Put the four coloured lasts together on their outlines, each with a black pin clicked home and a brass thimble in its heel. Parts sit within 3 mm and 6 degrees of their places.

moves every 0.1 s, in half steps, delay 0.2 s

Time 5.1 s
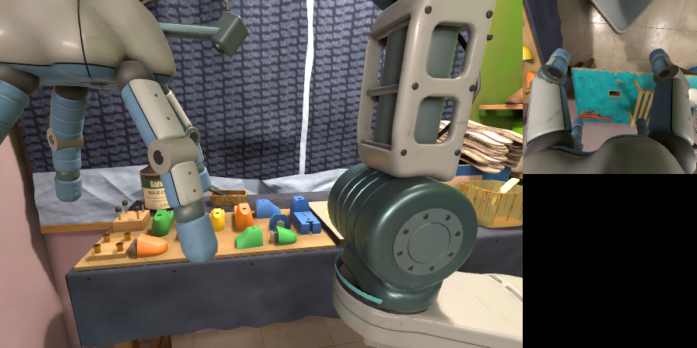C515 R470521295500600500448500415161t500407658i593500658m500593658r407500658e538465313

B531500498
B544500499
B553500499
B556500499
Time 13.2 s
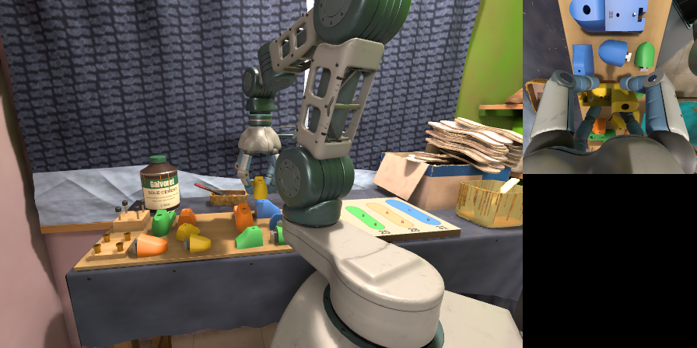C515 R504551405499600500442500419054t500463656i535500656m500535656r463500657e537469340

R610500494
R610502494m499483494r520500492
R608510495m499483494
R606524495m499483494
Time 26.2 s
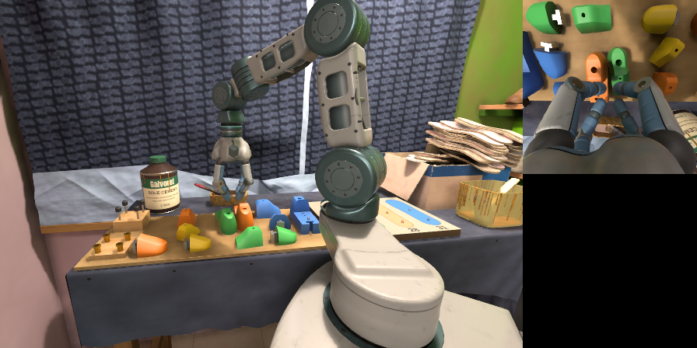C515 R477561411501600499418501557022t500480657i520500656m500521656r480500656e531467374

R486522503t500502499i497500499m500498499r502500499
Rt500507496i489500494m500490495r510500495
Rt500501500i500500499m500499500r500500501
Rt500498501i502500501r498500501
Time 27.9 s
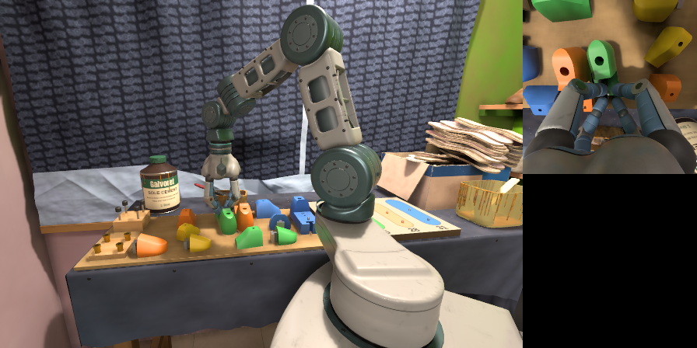C515 R472570412500600500418500557017t500482657i517500657m500518657r482500657e524469377

R492510497
R487508495
R485508495r500500501
R487508495
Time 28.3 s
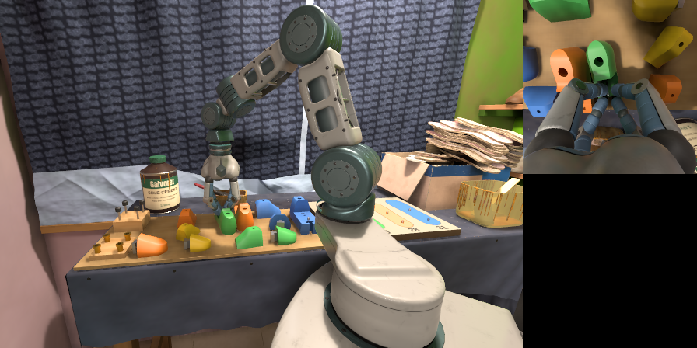C515 R471571412500600500418500558015t500483657i517500657m500517657r482500657e523469377

R487508495
R487508493i502500501
R487508493
R487508493m500501501
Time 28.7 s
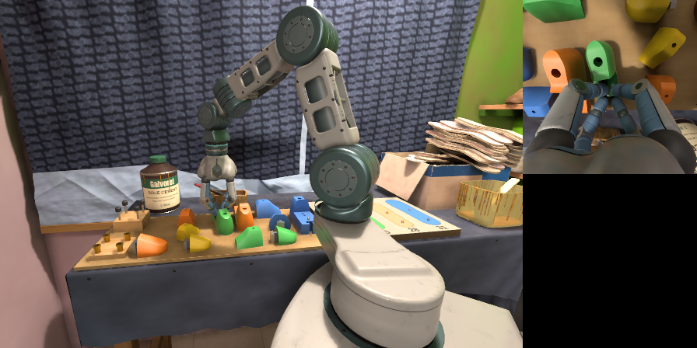C515 R469570411500600500418500558016t500483657i517500657m500517657r483500657e521470377

R487508495
R487508495t500499501
R487508495
R487508493i502500501r499500501
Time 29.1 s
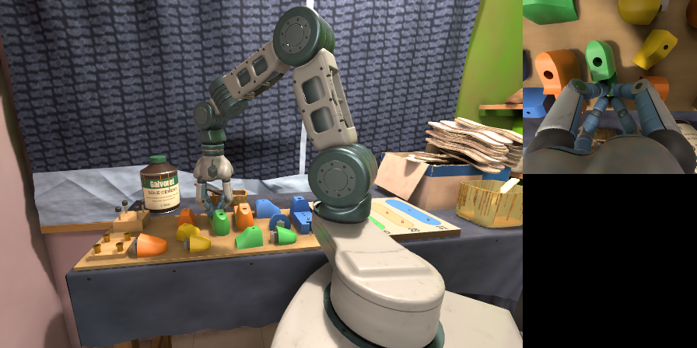C515 R467570410500600500418500558015t500483657i517500657m500517657r483500657e520470377

R489506495
R496500498i502500501
R498496500i502500501
R500492500
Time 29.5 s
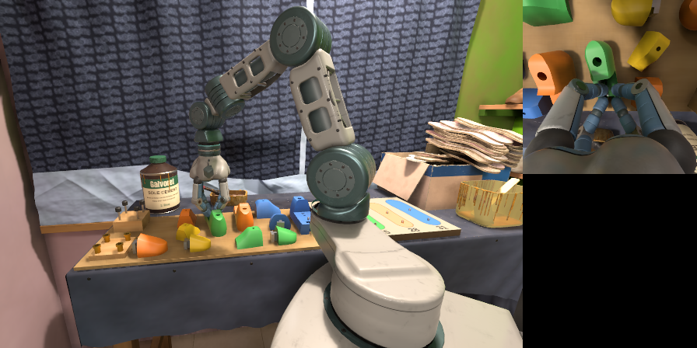C515 R465570410500600500418500558016t500483658i517500657m500517657r483500658e519470377

R500488500i499500500
R500486500t500500499r500500499
Ri499500499
hold
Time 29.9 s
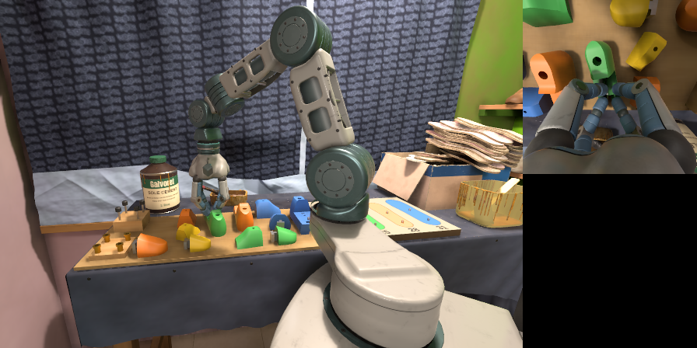C515 R465568410500600500418500557017t500482658i518500658m500518658r482500658e519470376

hold
hold
R500492498500498500500t500490500i510500500m500510499r490500500
R502482496500496500500t500478500i522500500m500522499r478500500
R505470489500492500500t500472500i529500500m500529499r471500500
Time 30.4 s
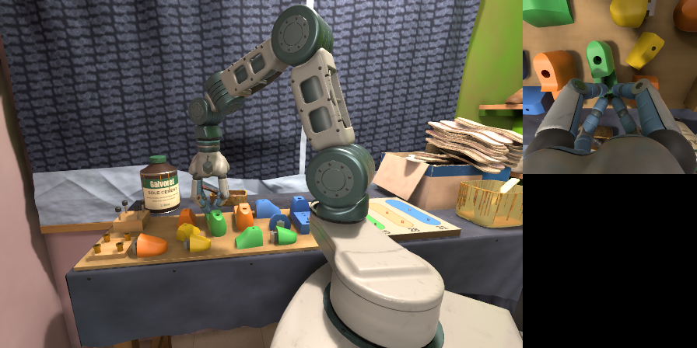C515 R465567409500600500418500557020t500480657i519500657m500519658r481500657e520469376

R508462483500490500500t500479500m500522500
R514466476500484500500m500513500
R515476472500482500500
R515492472500482500500
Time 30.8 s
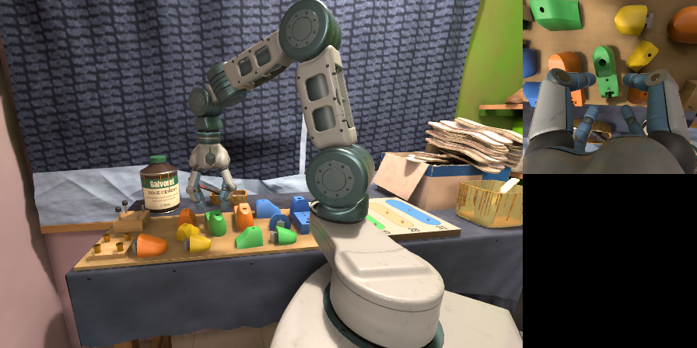C515 R466560406500600500414500550074t500453657i546500657m500546657r454500657e524468373

R512506477500486500500
R508512485500490498500
R505510491500494498500
R502504496500496500500
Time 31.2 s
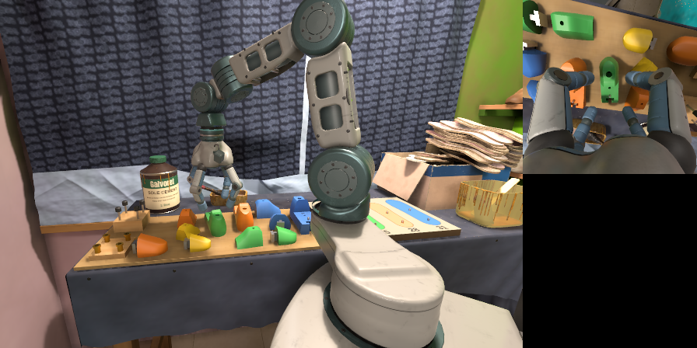C515 R469561401500600500409500541077t500452657i548500657m500548657r452500657e528467371

hold
R500500500
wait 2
R500504500
R500508500498502500500
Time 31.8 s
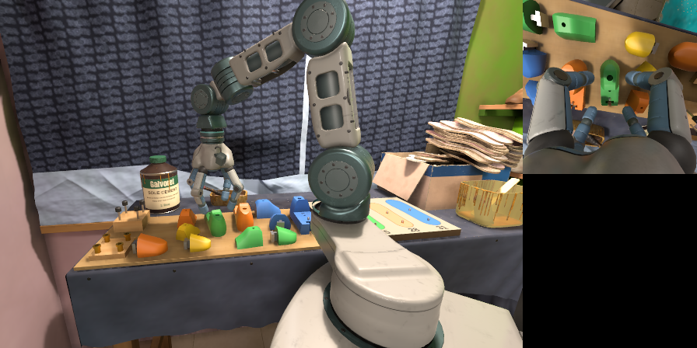C515 R469561401500600500408500539077t500452657i548500657m500548657r452500657e528467370

R500510500
R502510500
R500518498
R500528500
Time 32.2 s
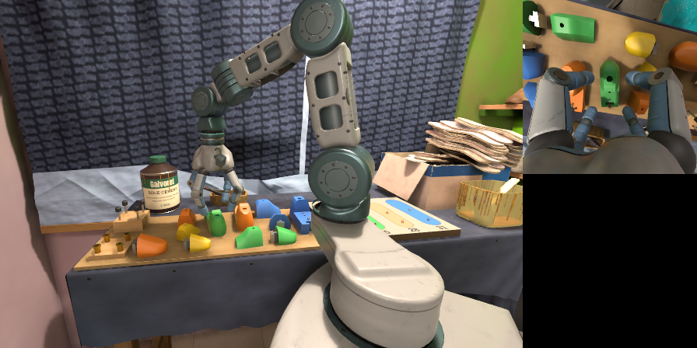C515 R469563401500600500409500540077t500452657i548500657m500548657r452500657e527467371

R500534500
R500534500
R500530500
R500526500
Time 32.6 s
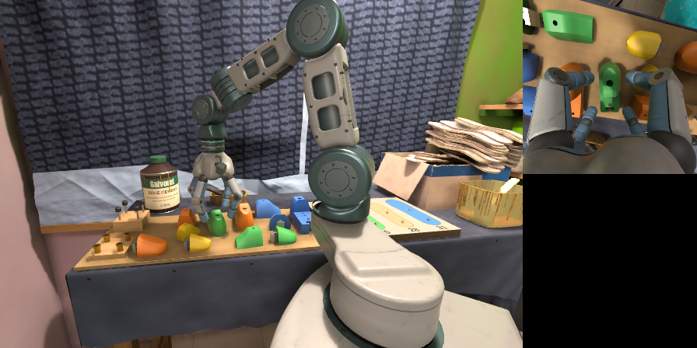C515 R469569401500600499408500540077t500452657i548500657m500548657r452500657e525468372

R500522500
R500516500
R500510500t500504499i494500499m500494499r506500499
R500506500t500502500i498500500m500498500r502500500
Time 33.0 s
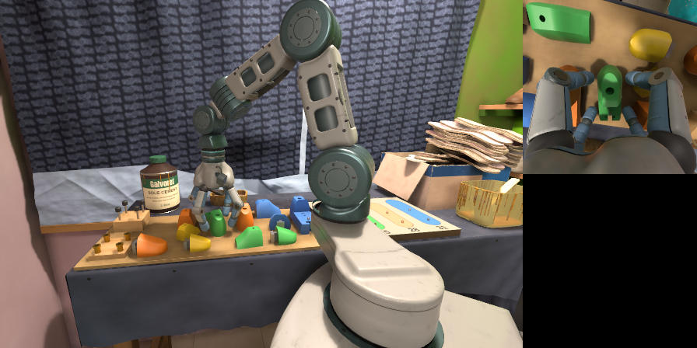C515 R469574401500600499408500540077t500452657i548500657m500548657r452500657e522468374

Rt500505500i492500499m500492499r508500499
Rt500499500i500500501m500500501r500500501
Rt500504500i496500500m500496500r504500500
Rt500504500i496500500m500501500r498500500
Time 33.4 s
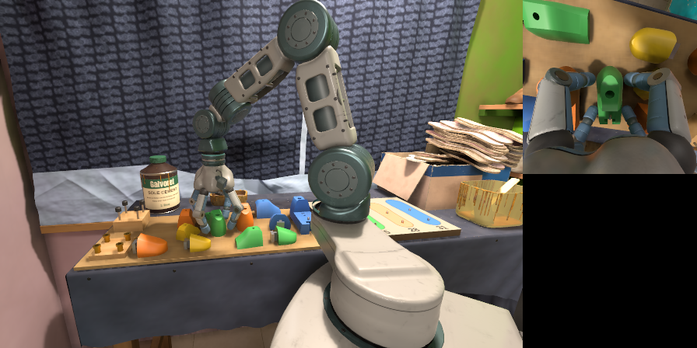C515 R469575401500600500408500540070t500455657i543500657m500544657r456500657e522469374

Ri495500500m500501500r499500500
Rt500499500i499500500
Rt500504499i493500498m500491498r509500498
Rt500510497i485500495m500482495r518500495
Rt500514496i478500493m500476493r523500493
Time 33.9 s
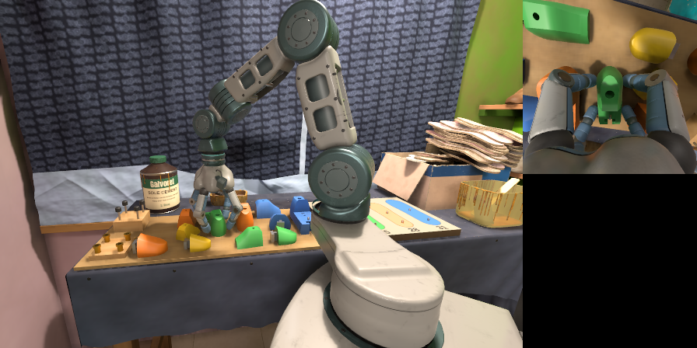C515 R469575401500600500408500540068t500458657i541500657m500544657r455500657e522469374

Rt500513496i479500493m500479494
hold
hold
R500488500
R500474500
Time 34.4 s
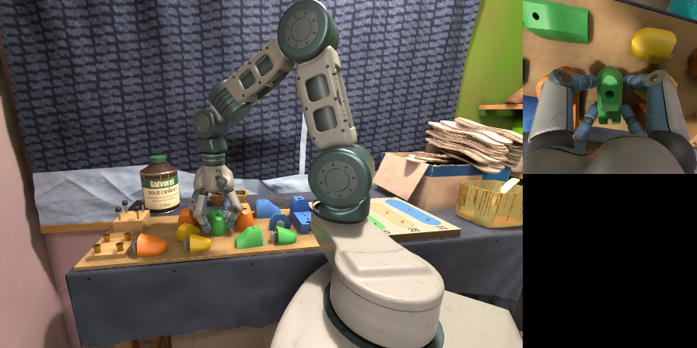C515 R469575401500600500408500540061t500460656i538500657m500541657r459500657e522469374

R500452500
R502432500
R508422499e539494488
R518426500
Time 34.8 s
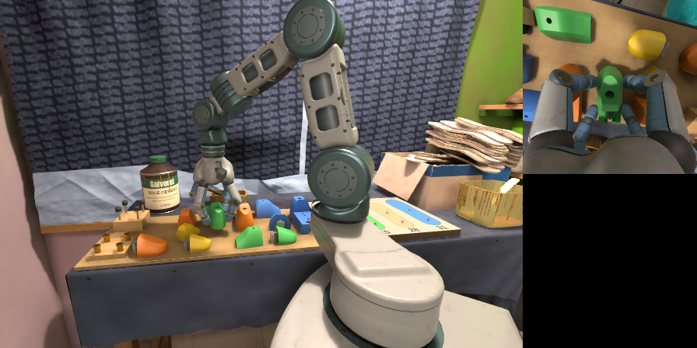C515 R469566401500600500408500540061t500460656i538500657m500541657r459500657e526467371

R538440502500502498500
R557456504500504498500
R579472506500506500500
R595486506500506500500
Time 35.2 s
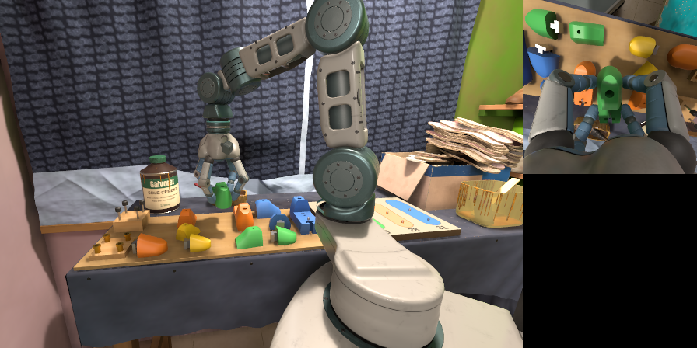C515 R479552401500600500409500542060t500461656i538500657m500540657r460500656e537466368

R605496505500506498500
R607498505500506498500
R609498507500506500500
R609500507500506500500
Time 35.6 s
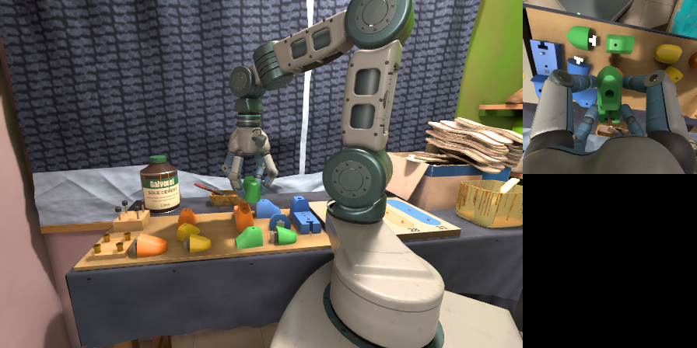C515 R501551402500600500411500546060t500461656i538500657m500540657r460500656e554466361

R609500507500506498500i481499494m501481494r519499494
R609500507498506498500i481499494m501481494r519499494
R609498507500506498500i481499494m501481494r519499494
R609498505500506498500i481499493r519499494
